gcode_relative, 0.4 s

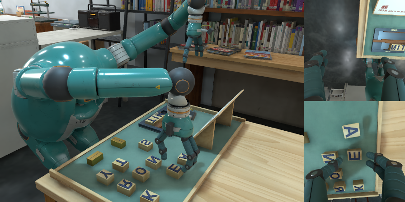R 670 -170 799, 0 -1 -100, 100 -6 0, 57, tips 0 -38 145, 12 36 147, -12 36 147. L 464 340 974, 0 0 -100, 0 -100 0, 126, tips 0 75 145, 12 -74 147, -12 -74 147. Base. Camera 953 -725 1242, -51 77 -39, 83 56 1

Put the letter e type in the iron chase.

T1 G91 G1 X0.2 Y0.5 Z-6.1 A0.0 B0.0 C0.0 S49.6
T1 M100 (thumb) 0.0 4.7 0.0
T1 M100 (index) 0.0 -4.9 0.0
T1 M100 (middle) 0.0 -4.9 0.0
